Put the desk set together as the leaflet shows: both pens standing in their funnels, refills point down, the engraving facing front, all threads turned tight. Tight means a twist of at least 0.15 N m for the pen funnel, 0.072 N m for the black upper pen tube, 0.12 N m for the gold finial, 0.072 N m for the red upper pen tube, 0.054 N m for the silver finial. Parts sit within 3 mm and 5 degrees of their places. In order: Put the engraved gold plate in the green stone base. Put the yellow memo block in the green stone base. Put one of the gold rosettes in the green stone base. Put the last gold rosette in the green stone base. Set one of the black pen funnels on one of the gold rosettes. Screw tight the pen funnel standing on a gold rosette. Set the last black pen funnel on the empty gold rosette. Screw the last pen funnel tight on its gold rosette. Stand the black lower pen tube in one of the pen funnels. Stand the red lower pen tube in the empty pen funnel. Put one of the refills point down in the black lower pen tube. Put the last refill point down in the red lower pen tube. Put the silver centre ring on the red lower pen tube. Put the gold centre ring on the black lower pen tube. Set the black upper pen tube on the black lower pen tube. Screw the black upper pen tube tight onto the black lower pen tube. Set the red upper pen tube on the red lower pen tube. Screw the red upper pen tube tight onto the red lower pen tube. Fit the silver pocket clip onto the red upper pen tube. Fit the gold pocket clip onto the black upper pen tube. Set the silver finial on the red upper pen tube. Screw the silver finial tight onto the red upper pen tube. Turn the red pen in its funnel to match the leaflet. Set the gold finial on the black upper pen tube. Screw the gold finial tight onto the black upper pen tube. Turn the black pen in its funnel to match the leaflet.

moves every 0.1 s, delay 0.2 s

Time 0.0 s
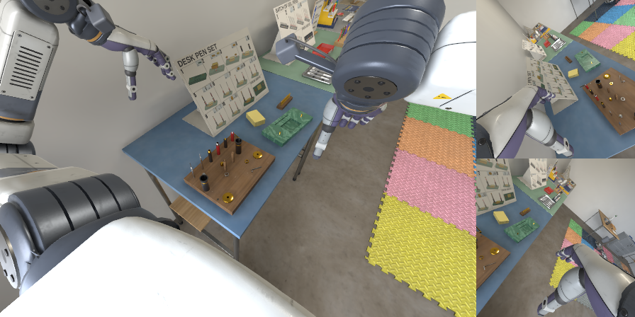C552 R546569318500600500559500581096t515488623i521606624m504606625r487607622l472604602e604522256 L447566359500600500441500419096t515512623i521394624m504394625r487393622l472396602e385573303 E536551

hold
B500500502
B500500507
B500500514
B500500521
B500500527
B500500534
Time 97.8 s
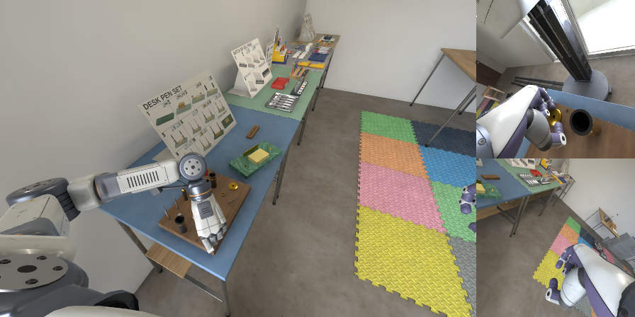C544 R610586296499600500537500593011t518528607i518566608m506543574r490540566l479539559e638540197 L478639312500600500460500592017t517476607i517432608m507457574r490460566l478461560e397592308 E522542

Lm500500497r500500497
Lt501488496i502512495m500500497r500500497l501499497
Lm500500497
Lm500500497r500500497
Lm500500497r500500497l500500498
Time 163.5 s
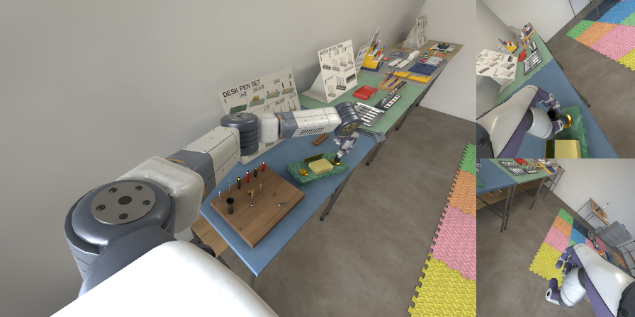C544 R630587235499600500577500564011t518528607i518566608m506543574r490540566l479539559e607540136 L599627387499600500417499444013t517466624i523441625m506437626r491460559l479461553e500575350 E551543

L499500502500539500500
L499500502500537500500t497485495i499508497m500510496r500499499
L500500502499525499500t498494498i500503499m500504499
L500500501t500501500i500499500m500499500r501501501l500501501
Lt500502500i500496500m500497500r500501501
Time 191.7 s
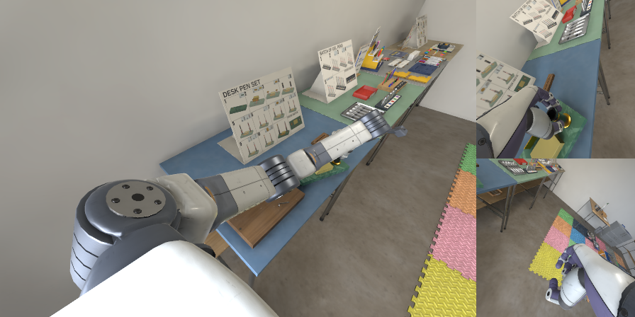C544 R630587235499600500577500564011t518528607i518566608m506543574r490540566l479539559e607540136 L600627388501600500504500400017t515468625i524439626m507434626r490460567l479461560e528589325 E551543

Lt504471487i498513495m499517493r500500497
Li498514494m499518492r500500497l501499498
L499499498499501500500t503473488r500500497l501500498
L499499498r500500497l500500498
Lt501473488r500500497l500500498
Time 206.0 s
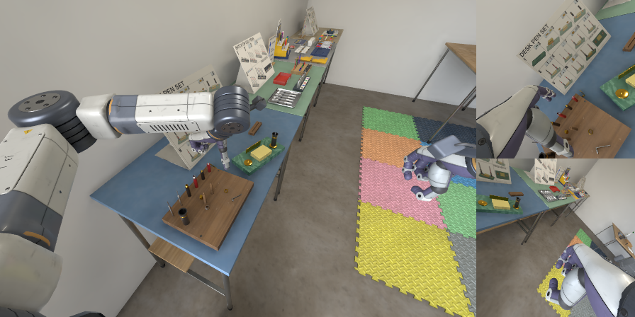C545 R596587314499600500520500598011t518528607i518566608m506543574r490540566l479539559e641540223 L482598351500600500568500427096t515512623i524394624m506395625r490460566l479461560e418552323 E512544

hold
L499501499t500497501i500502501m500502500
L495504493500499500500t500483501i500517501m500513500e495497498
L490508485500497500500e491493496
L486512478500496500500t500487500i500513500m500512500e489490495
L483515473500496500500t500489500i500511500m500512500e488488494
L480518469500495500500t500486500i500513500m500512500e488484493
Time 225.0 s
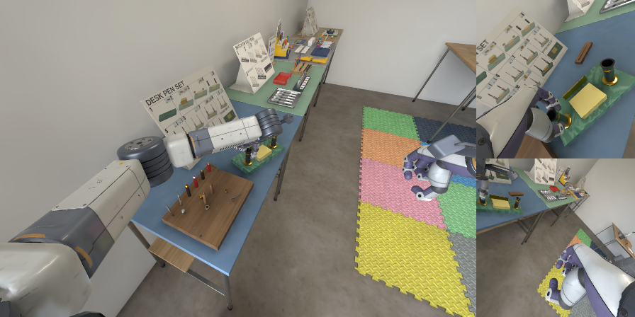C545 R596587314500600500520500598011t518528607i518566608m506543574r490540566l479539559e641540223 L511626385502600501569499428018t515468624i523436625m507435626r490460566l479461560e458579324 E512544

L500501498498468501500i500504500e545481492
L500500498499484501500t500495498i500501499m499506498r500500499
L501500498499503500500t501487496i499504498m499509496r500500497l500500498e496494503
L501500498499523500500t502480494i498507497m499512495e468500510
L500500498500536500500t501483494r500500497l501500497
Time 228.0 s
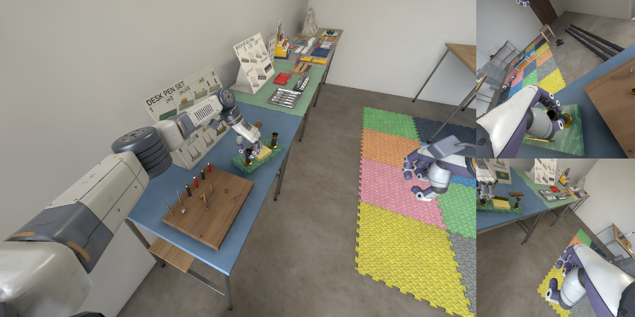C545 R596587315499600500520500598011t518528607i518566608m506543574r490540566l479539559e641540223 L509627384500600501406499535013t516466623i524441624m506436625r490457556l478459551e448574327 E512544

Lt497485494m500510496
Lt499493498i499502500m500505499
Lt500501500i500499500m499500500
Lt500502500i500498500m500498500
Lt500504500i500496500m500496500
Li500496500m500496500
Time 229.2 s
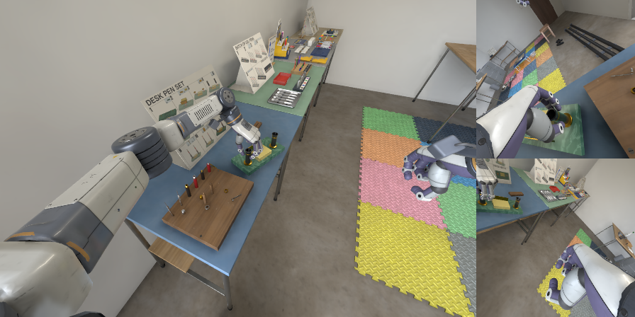C545 R596587314499600500520500598011t518528607i518566608m506543574r490540566l479539559e641540223 L509627385500600501406500535023t515471624i524435625m505431625r490457556l478459551e449574326 E512544

Li500498501r500501504l500501504
hold
Li500499500r500500502l500500502
Le498492502
Lr500500502e498486503
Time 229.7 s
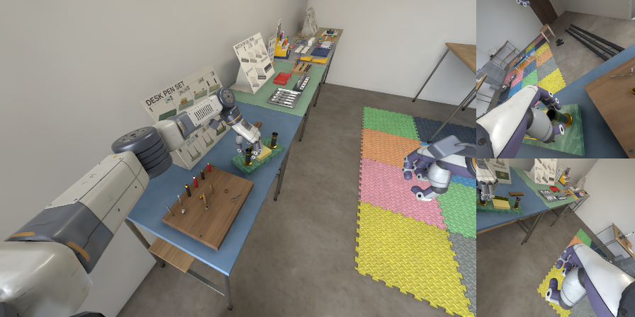C545 R596587314499600500520500598011t518528607i518566608m506543574r490540566l479539559e641540223 L509627385500600500406500535028t515474624i524432625m506431625r490459562l478460556e449574326 E512544

Lr500500502l500500502e498487502
Le499487502
Lr500500502e500487502
Le501487502
Le501489501
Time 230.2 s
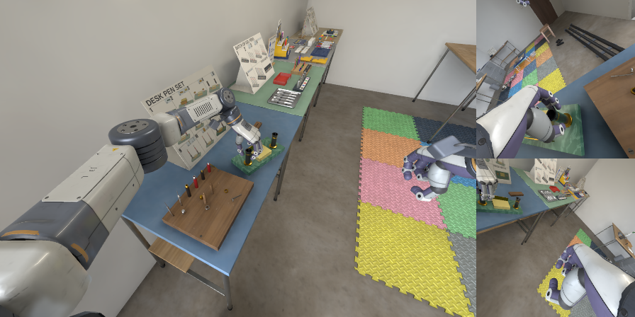C545 R596587314499600500520500598011t518528607i518566608m506543574r490540566l479539559e641540223 L509627385500600500406500535028t515474625i524432625m506431625r490459565l478460559e448567327 E512544

Le502489501
Le504487501
Le505488501
Le506488501
hold
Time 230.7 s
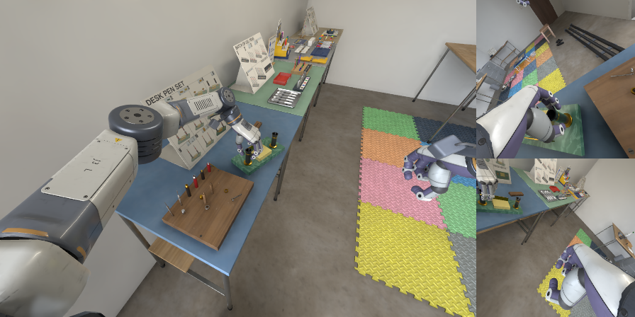C545 R596587314499600500520500598011t518528607i518566608m506543574r490540566l479539559e641540223 L509627385500600500406500535028t515474625i524432625m506431625r490459566l478460559e450560328 E512544

hold
hold
hold
hold
hold
hold
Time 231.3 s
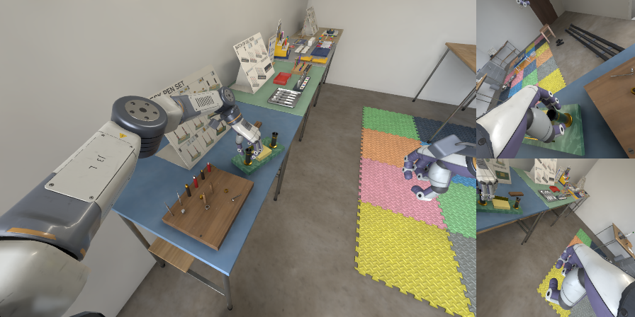C545 R596587314499600500520500598011t518528607i518566608m506543574r490540566l479539559e641540223 L509627385500600500406500535028t515474625i524432625m506431625r490459566l478460559e451558328 E512544

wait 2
L501499500
L502499501
L503498502
L502498501499497500500
Re500499500 L501499501499484500500e475496501
L500500500500471500500e455491500
L499498499501465499500
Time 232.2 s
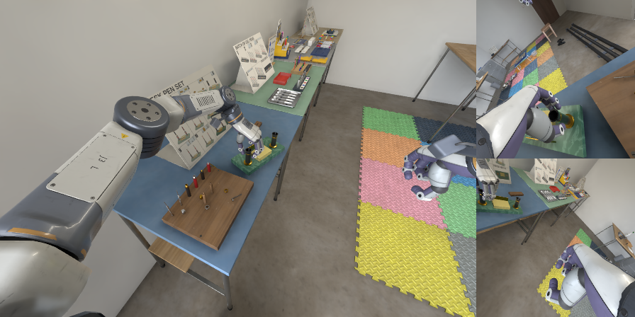C545 R596587314499600500520500598011t518528607i518566608m506543574r490540566l479539559e640540223 L510627385499600499403500525028t515474625i524432625m506431625r490459566l478460559e447558328 E512544

L500498499501461499500
L502499499500458500500
L502500499500463500500e501458495
L501500499500474499500
L500500500500481499500
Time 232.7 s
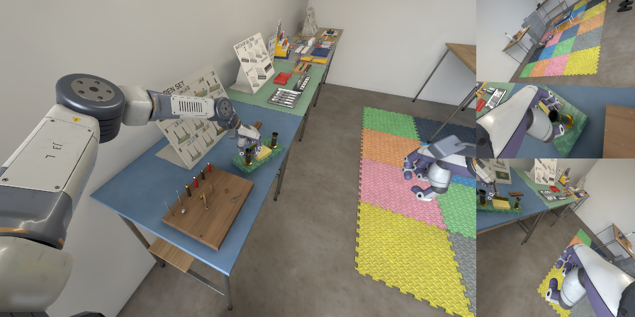C545 R596587314499600500520500598011t518528607i518566608m506543574r490540566l479539559e641540223 L510626385500600500409500457028t515474625i524432625m506431625r490459566l478460559e434542326 E512544

L500500500500484500500
L500499501500484501500
L500500500500484501500e517482496
L501500500500484500500e507492498
L500500500500483500500e505496499
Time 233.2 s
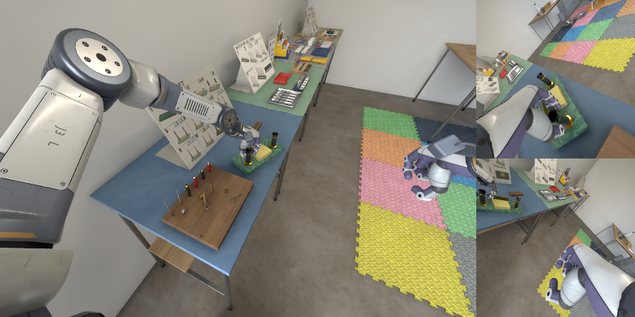C545 R596587315499600500520500598011t518528607i518566608m506543574r490540566l479539559e641540223 L510626385500600500428500431028t515474625i524432625m506431625r490459566l478460559e443529324 E512544

L500500500500482500500e507495498
L501499500500481500500e510494498
L501500500500480500500e508499500
L501500501500480500500e503503501
L501500501500478500500e501509503
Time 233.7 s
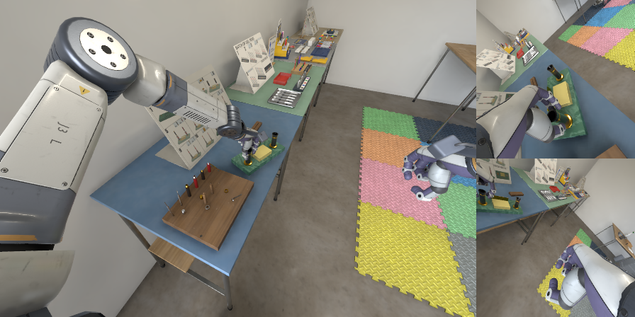C545 R596587314499600500520500598011t518528607i518566608m506543574r490540566l479539559e641540223 L510626384500600500454500411028t515474625i524432625m506431625r490459566l478460559e447527323 E512544

L501500501500466500500e502519506
L502500500500453500500e507532509
L502500501500447500500e515541509
L501501501500446500500t500494500i500505500m500505500e524546507
L500501500499446500500
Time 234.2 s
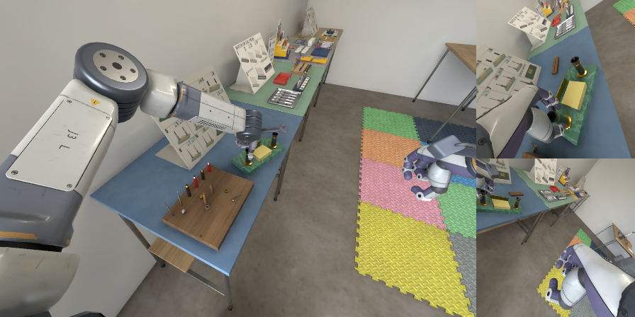C545 R596587314499600500520500598011t518528607i518566608m506543574r490540566l479539559e641540223 L511626385501600500513500401028t515474625i524432625m506431625r490459566l478460559e448535326 E512544

L500501500499447501500i500505500m500505500
L501501499499452501500t500495500i500505500m500505500
Re500500500 L502501499499459500500t500499500i500501500m500501500e543529490
L502501499499465500500t500493498i499503499m499505498r500500499l501500499e539531486
L501502498499480500500t501486495i499505498m499510496r500500497l501500498
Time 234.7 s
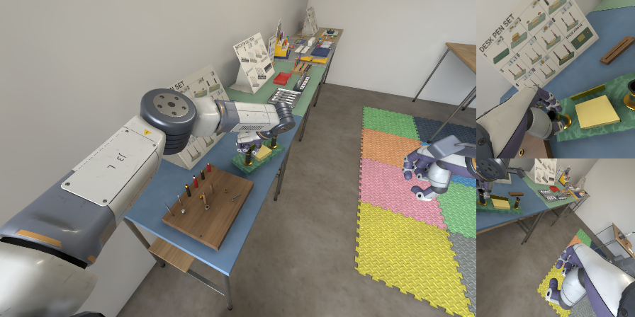C545 R596587314499600500520500598011t518528607i518566608m506543574r490540566l479539559e641540223 L511626386501600501591500458017t515468625i524439625m507434627r490459566l478460559e471557325 E512544

L501502498499498500500t502482493i499508497m499513495e503509499
L501502498499518500500t501484494r500500497l501500497e474502508
L501501498500532500500t500484494i499508497m500513494r500500497
L500501498500541499500m500513495l500500498e450493513
L500501498500548499500t497486495i498507498m500511496r500500497l500500498
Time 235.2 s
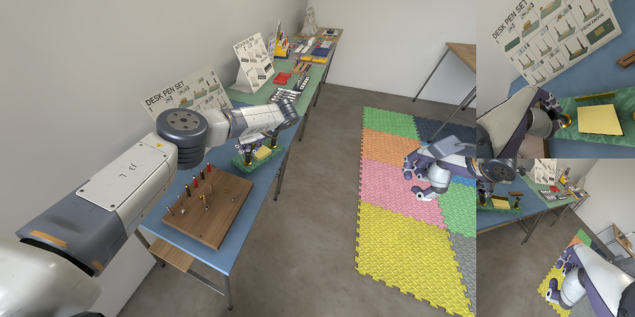C545 R596587314499600500520500598011t518528607i518566608m506543574r490540566l479539559e641540223 L511626386500600500588500452012t518464623i524440624m506435626r491460562l479460556e468561325 E512544

L500500499500552499500t497489496i499504499m500509497l500500498
L500500499500554500500t497487496i499505499r499500497l500499498
L499501499500554500500t498484494i499506498m500510496l500499498e450493499
L498501500500555500500t498483494m499511496r500499497l500499498
L498501501500552499500r500499498l500499498
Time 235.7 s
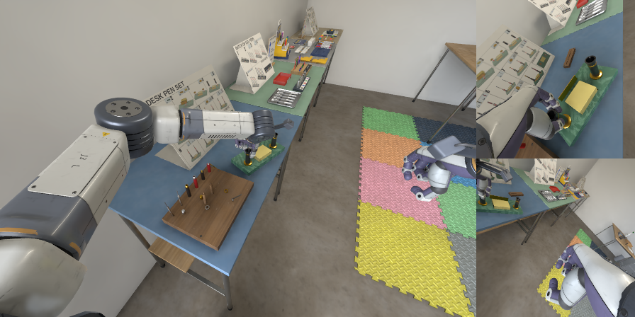C545 R596587314499600500520500598011t518528607i518566608m506543574r490540566l479539559e641540223 L511626385500600500513500401012t517466624i524441624m507436626r490460559l479459553e440557328 E512544

L498501502500545499500e471499495
L498501502500540499500
L498501503500538500500t497483493m501509496r500498499
L498501503500535499500
L499500504500533499500
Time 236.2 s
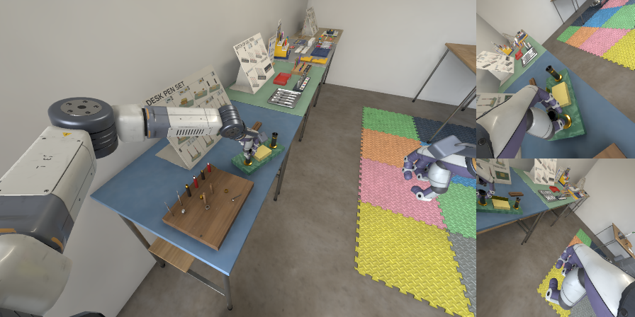C545 R596587315499600500520500598011t518528607i518566608m506543574r490540566l479539559e641540223 L511626384499600500435499424012t518466624i523442624m506437625r490458557l478458551e426557326 E512544

L499500504500533499500t496483494m500508497
L500500505500535499500e512531500
L500500505501538499500e521537500
L500500504500539499500e532529501
L500501504500538499500t495482493
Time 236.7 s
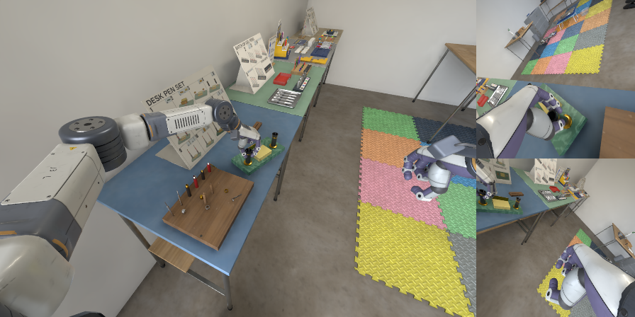C545 R596587315499600500520500598011t518528607i518566608m506543574r490540566l479539559e641540223 L510626384499600500402499479012t518467624i523442624m507437625r490457556l478458551e429570325 E512544

L501501504500537499500
L502500504500531499500t496489496i499503499m500505498
L503500503500517499500t499499500i500501500m500501500
Lt500502500i500499500m500498500
Lt499504500i500496500m500496500
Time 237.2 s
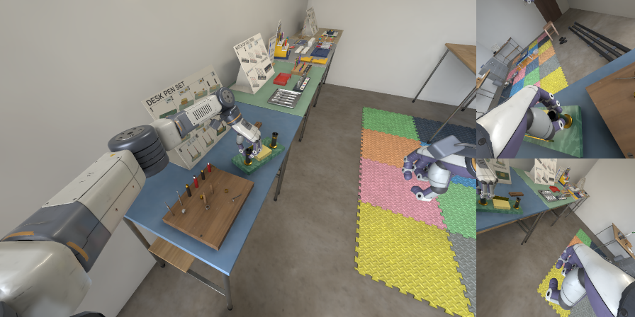C545 R596587315499600500520500598011t518528607i518566608m506543574r490540566l479539559e641540223 L509626385500600500406500534013t518467624i524441624m507437625r490457556l478458551e449572327 E512544

L502501502500493500500t498505500i500494500m500494500r500501501l500501501
L501501501500479500500t497506500i500493500m500496500r500501502l501502503
L500500499499467500500t496505500i500495501r500502506l501502505
L499499499499463499500t497503500i500497501r500501504l500500504e454501495
L500500499500462499500t499500500r500503504l500500503
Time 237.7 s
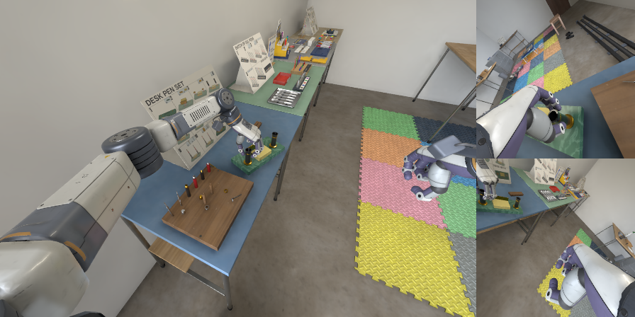C545 R596587314499600500520500598011t518528607i518566608m506543574r490540566l479539559e641540223 L510627385500600500400500508027t516475624i524433625m507431625r490458558l479460554e438574326 E512544

L501500499500462500500r500502503
L502500499500462500500r500501503l500500502
L501500499500462499500l500500502e488493499
L501501499500462499500r500500502e496507498
L501500500499459500500r500500502l500500501e505517498
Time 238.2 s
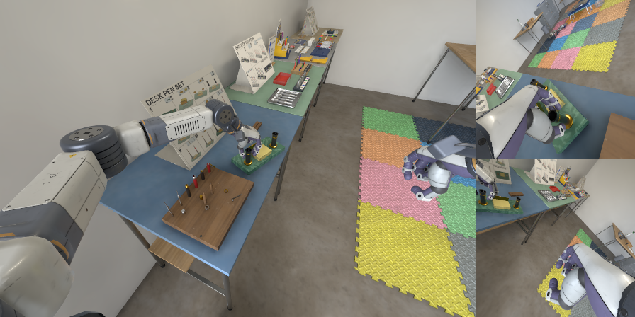C545 R596587314499600500520500598011t518528607i518566608m506543574r490540566l479539559e641540223 L510627385500600500419500441028t515475624i524432625m507431625r490461564l478460558e424570324 E512544

L501500500499456500500r500499501
L502500501500451500500r500499501l501501501
L502500501500448501500
L501500501500446501500
L501500501499445501500e549502504
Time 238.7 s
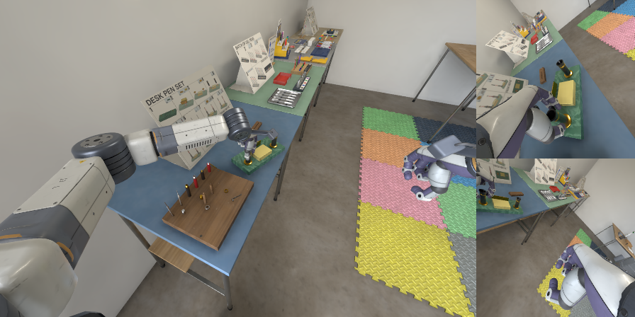C545 R596587314499600500520500598011t518528607i518566608m506543574r490540566l479539559e641540223 L511626385501600500489500401028t515475624i524432625m507431625r491460566l479461559e432576324 E512544

L501501501499444501500t500491500i500505500m500505500
L501500501499444501500
L500501499499448501500t500496500i500506500m500505500
L500501498498454501500t500497500i500506500m499500499e556491493
L500502498498460501500t500498499i500502499m499504498e554483492
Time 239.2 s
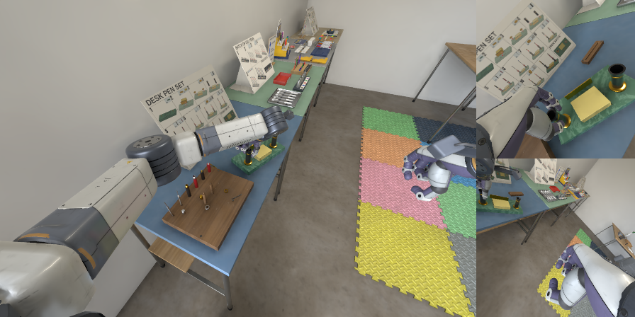C545 R596587314500600500520500598011t518528607i518566608m506543574r490540566l479539559e641540223 L511626386502600501578499437018t515468624i524437626m507433626r491460566l479461559e460577324 E512544

L501500498499471501500t501490497i499504498m499508497r499499498l500499498
L501500497499486501500t502484494i498507497m500511496r500500497l500500497
L501500497499505500500t501484494i498508497m500512496e494497504
L501499497499523500500r500500497l501500497
L500499497499535500500t500487495r500500497
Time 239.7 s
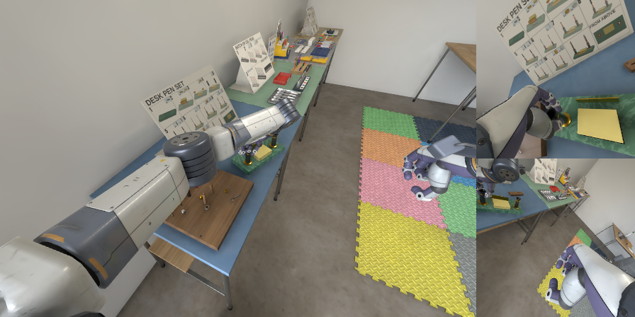C545 R596587314499600500520500598011t518528607i518566608m506543574r490540566l479539559e641540223 L511627386501600501595500470012t516464623i524439625m506434625r490460563l479461557e474572322 E512544

L500500497499543500500t500486495l501499498
L500499497499550500500r500500497l500500498
L500499498500554500500l500500498e442496504
L499500498500555499500
L499500498500555499500r500499498l500499498
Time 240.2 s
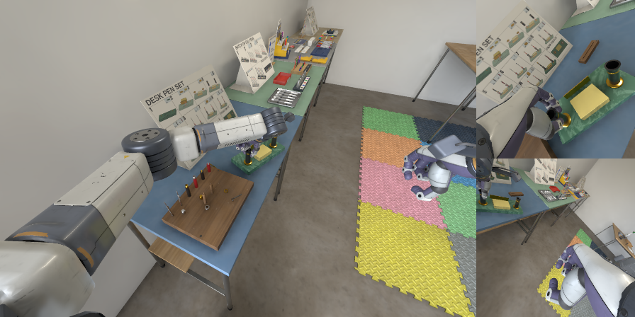C545 R596587314499600500520500598011t518528607i518566608m506543574r490540566l479539559e641540223 L511627385500600500543500410012t516464623i523440624m506435625r491460559l479460554e447573326 E512544

L499500499500554500500e455495495
L499499500500551500500
L499499501500547499500t499485495r499499498l500499499
L499499501500544498500
L499499502500541499500
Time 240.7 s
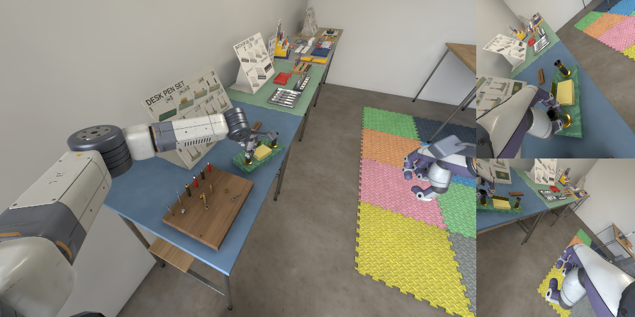C545 R596587314499600500520500598011t518528607i518566608m506543574r490540566l479539559e641540223 L510627384499600500451499413012t516465623i523441624m506435625r490459557l479459552e426571324 E512544

L500500502500538499500
L500499502500538499500t499484494i499506498r500498499
L500499503500539499500
L501500503500540499500
L501499503500539499500
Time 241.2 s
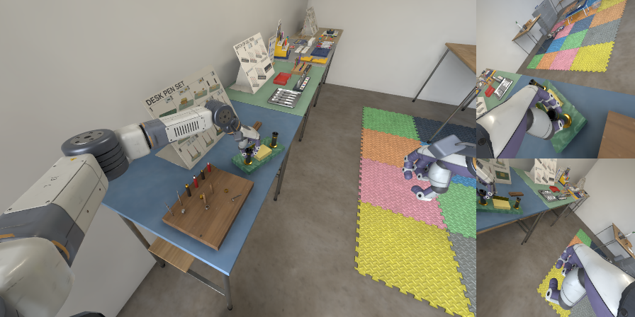C545 R596587315499600500520500598011t518528607i518566608m506543574r490540566l479539559e641540223 L510627384499600500405500468012t516466624i524441624m506436625r490457556l478459551e427574324 E512544

L502499503499537499500
L502500503499536500500
L503499502500527499500
L503499501500513499500t496483494i499505498
hold
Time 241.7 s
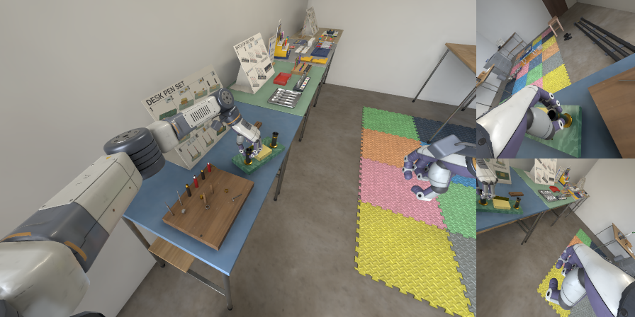C545 R596587315500600500520500598011t518528607i518566608m506543574r490540566l479539559e641540223 L509627385500600500405500532012t518466624i524441624m506436625r490457556l478459551e448573327 E512544

hold
hold
L501500500500500500500t495484494i499505499
hold
L501500501
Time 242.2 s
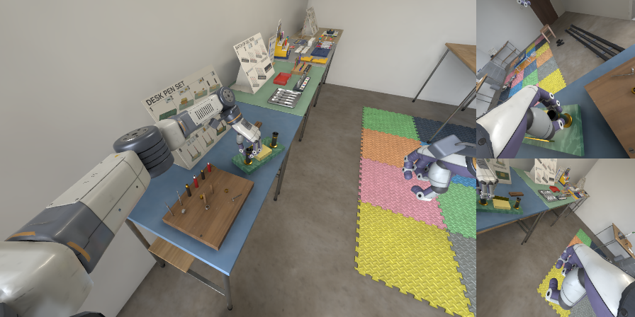C545 R596587315499600500520500598011t518528607i518566608m506543574r490540566l479539559e641540223 L509627385500600501406500535012t517465623i524441624m506436625r490457556l478459551e449573327 E512544

hold
Lt498490497i499503499m500506498
Lt500498500i500501500m500501500
Lt500502500i500498500m500498500
Lt500504500i500496500m500496500
Lt499505500i500495500m500495500
hold
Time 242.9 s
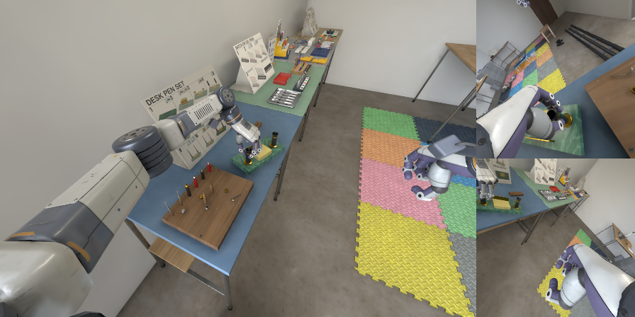C545 R596587315499600500520500598011t518528607i518566608m506543574r490540566l479539559e641540223 L509627385500600501406500535017t517468624i525439625m507433626r490457556l478459551e449573327 E512544

Li500498500m500500499
Lt500502500i500497500m500502500r500501502l500501502
Lt499502500r500502506l500502505
Lt499503500i499498500r500502504l500501504
Li499499500r500503504
Lr500502504l500500502
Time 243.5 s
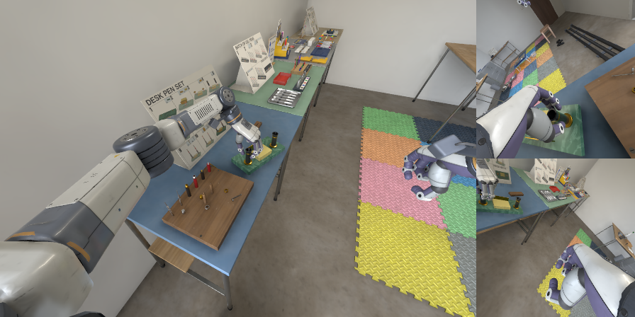C545 R596587314499600500520500598011t518528607i518566608m506543574r490540566l479539559e641540223 L509627385500600500406500535025t516472624i525433625m507432626r490458558l478460553e450573326 E512544

Li500499500
hold
Lr500500502l501500502e500495502
Le499489503
L500500500r500499501e498486503
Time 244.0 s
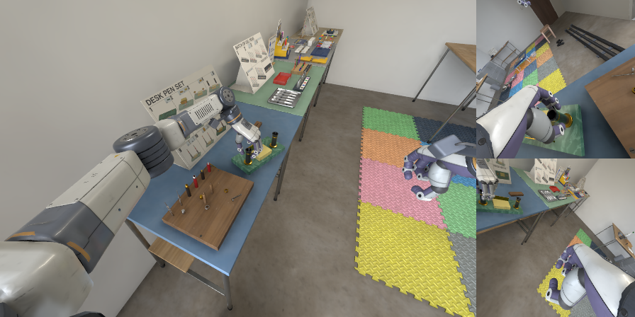C545 R596587314499600500520500598011t518528607i518566608m506543574r490540566l479539559e641540223 L509627385500600500406500535027t515474624i524432625m507432626r490461564l478460557e450572327 E512544

Lr500499501l500500501e499487503
Le500489503
Le501489502
Ll500501501e502488502
Le503488502
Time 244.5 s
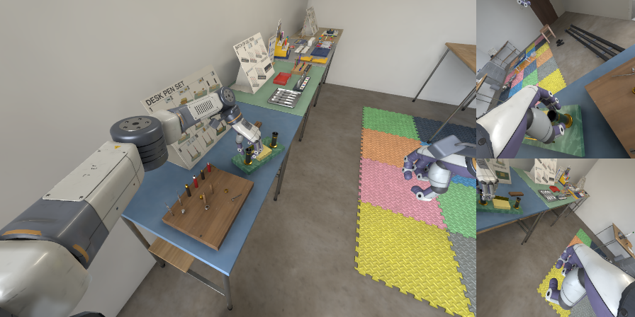C545 R596587314499600500520500598011t518528607i518566608m506543574r490540566l479539559e641540223 L509627385500600500406500535028t515474624i524432625m507432626r490460566l478460559e449567327 E512544

Le504489502
Le504490501
Le505491501
Re500502500
Le501498501
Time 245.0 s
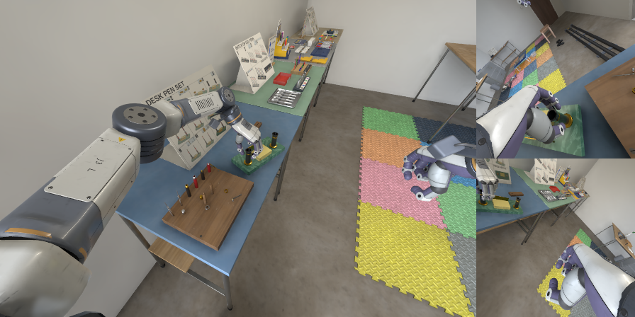C545 R596587314499600500520500598011t518528607i518566608m506543574r490540566l479539559e641540223 L509628385500600500406500535028t515474624i524432625m507432626r490460566l478461560e451561328 E512544

hold
hold
hold
hold
hold
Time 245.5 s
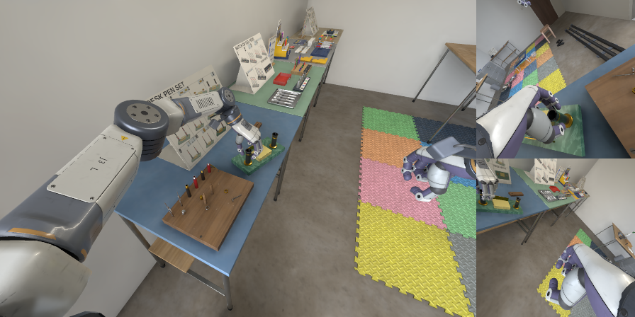C545 R596587314499600500520500598011t518528607i518566608m506543574r490540566l479539559e641540223 L509628385500600500406500535028t515474624i524432625m507432626r490460566l478461560e451560328 E512544

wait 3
L501499500
L502499501500497500500
L502500500499484500500e476495501
L500500499499471501500e457492500
L500498499500465500500
L501497499501463499500
